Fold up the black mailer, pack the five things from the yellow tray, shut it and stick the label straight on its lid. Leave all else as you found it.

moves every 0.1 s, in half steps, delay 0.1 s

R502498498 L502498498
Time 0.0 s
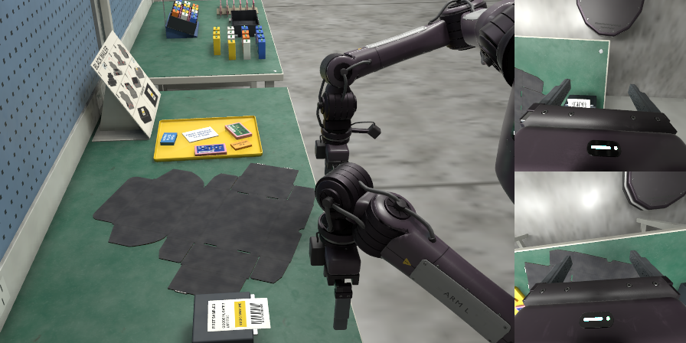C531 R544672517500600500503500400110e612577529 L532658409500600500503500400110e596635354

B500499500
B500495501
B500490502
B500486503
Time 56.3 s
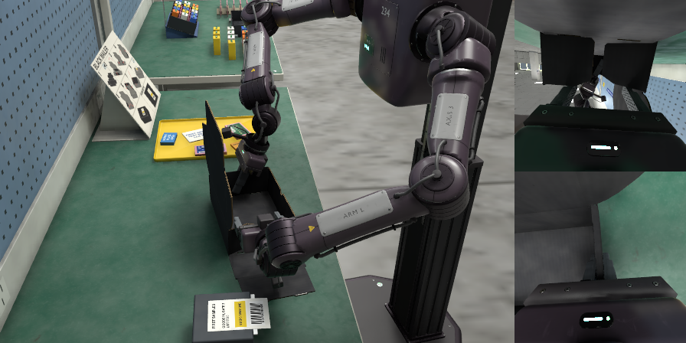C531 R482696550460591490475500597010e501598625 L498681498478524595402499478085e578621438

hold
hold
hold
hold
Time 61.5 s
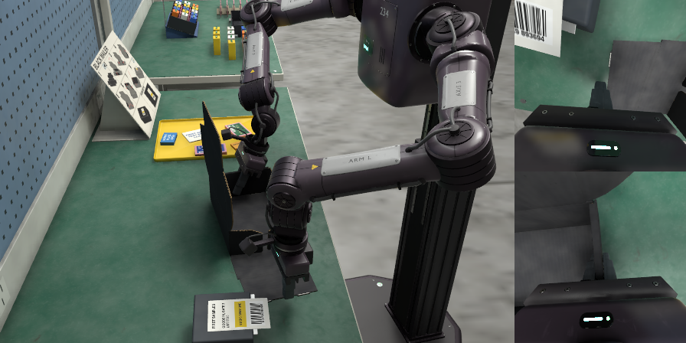C531 R483697550461591490474500597010e501598625 L515697449500600500474500597000e579598426

L502516504
L499504508500500500500
L499500512
L499500512
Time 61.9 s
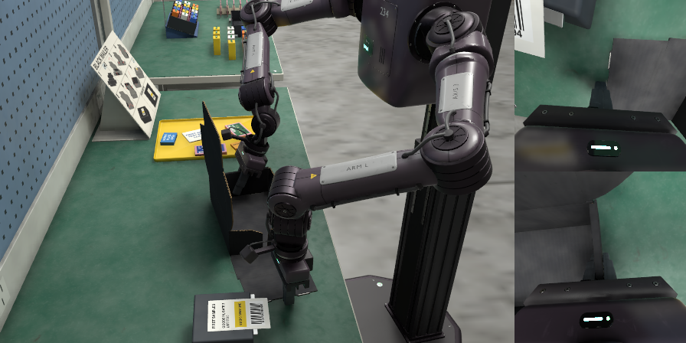C531 R483697550461591490474500597010e501598625 L515701450500600500474500596000e578600427

L499500512
L499498510
L499496508
L499492508502500500500
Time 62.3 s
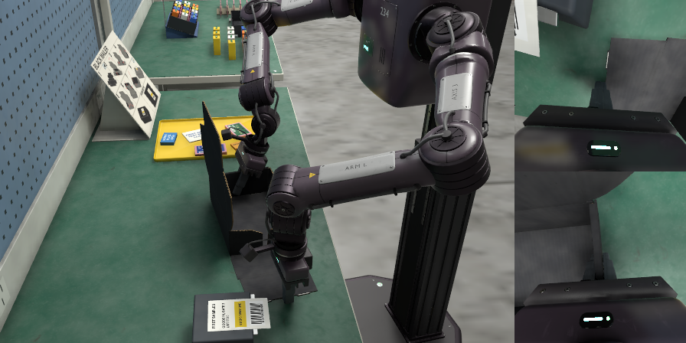C531 R483697550461591490474500597010e501598625 L515701451500600499473501596000e578600427

L499488508
L499482510
L499476510
L497470514508500503500
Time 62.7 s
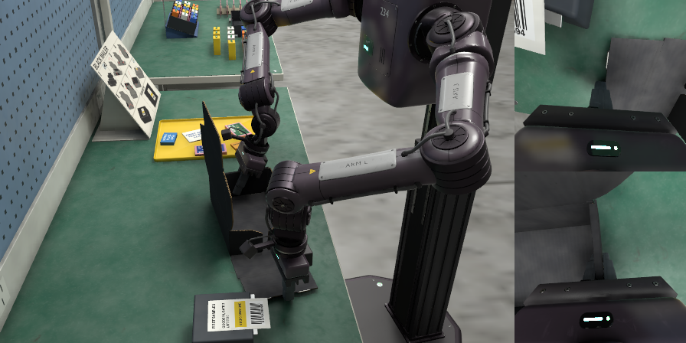C531 R483697550461591490474500597010e501598625 L515698451500600499473501596000e578599427

L497466518514500503500
L494462526518502505500
L492460534522502507500
L489460543524500508500
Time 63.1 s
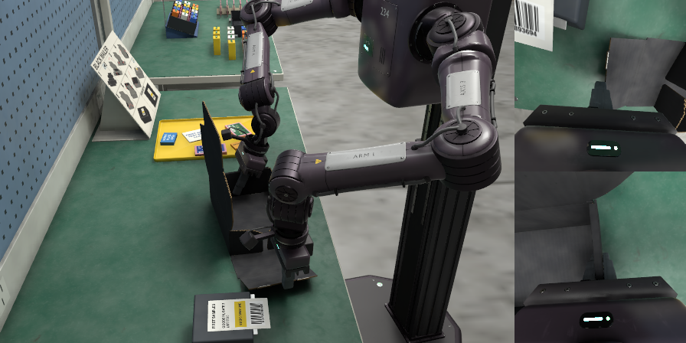C531 R483697550461591490474500597010e501598625 L514691454498600509474491596000e581597425

L487464551524500506500
L484472559526502506500
L484482563526502508500
L484492565524500508500
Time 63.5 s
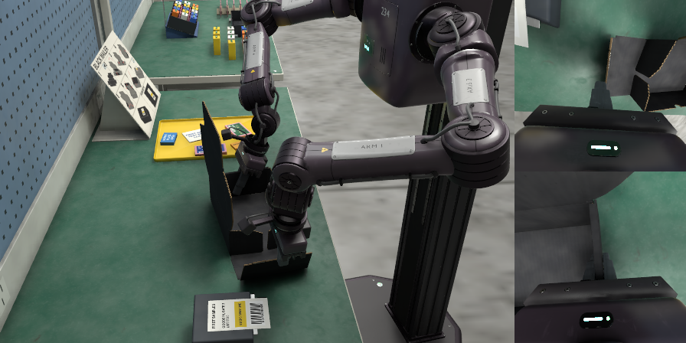C531 R483697550461591490474500597010e501598625 L512683463493596526475473593000e583595424

L484502559522500505500
L492502534520500505500
L502498498516500505500
L513494457518500505500
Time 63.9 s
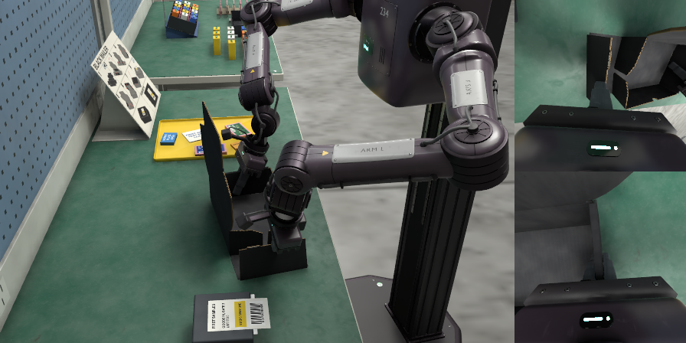C531 R483697550461591489474500597010e501598625 L509682472489591541476458588000e584597425

L521496427524500508500
L520508431522500507500
L515520451516500505500
L513526461512498503500
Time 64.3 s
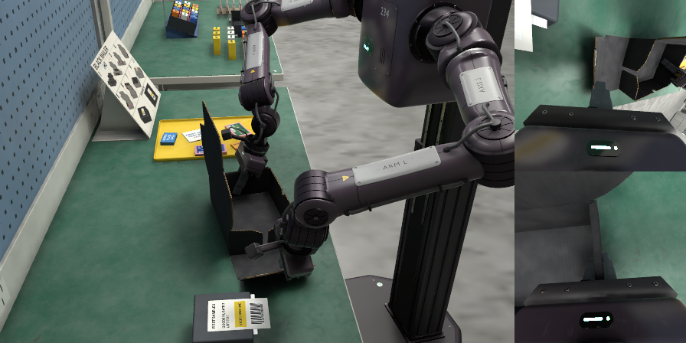C531 R483697550461591490474500597010e501598625 L513683459486583554478444580000e591594423

L510530469512498503500
L504556494
L494578526
L489554549e471528512
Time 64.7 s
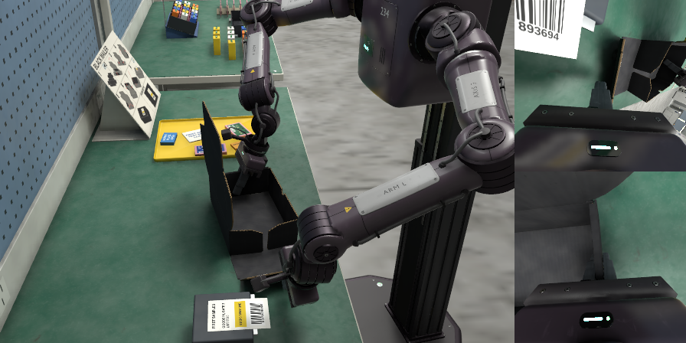C531 R483697550461591490474500597010e501598625 L514694454484579560479438576000e590597424

L486516559
L484496555
L489494547
L494488530
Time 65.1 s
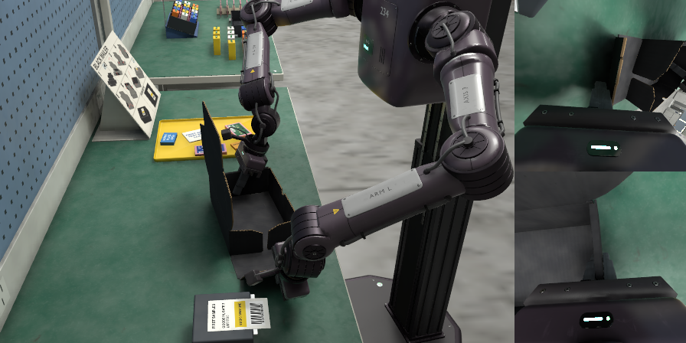C531 R483697550461591489474500597010e501598625 L511698466484579559479439576000e586602426

L497480516500500502520
L497468516
L495460522500502500540
L492454532500502504540
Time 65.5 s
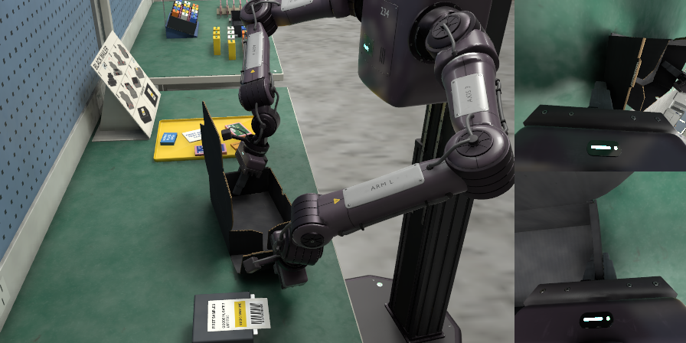C531 R483697550461591490474500597010e501598625 L510693469483579559479439576000e587601425

L492452538499500508540
L487454541497500516540
L485460541494500524533
L479470541492500528500
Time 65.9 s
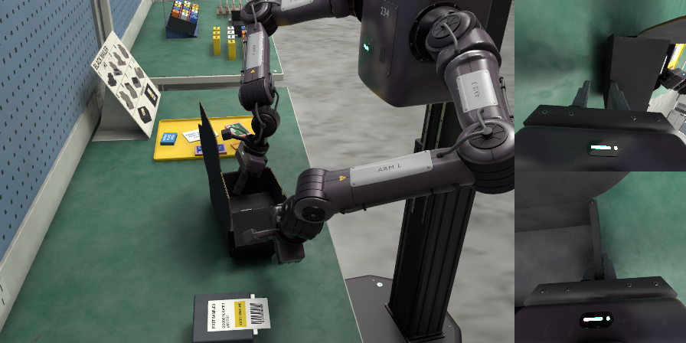C531 R483697550461591490474500597010e501598625 L507684477476579557485439578045e590597424

L475478541492502530500
L469486544492500532500
L467494548492498530500
L478504557489498521500
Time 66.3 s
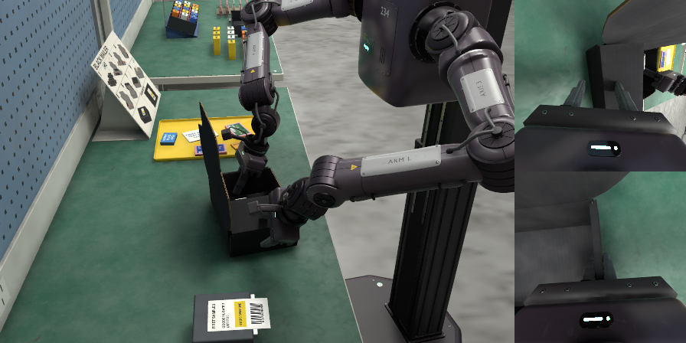C531 R483697550461591490475500597010e501598625 L501680486459575552498442581056e594596424

L492512562485496513500
L499520546478490503500
L499524522470486494494
L497524510469486490500
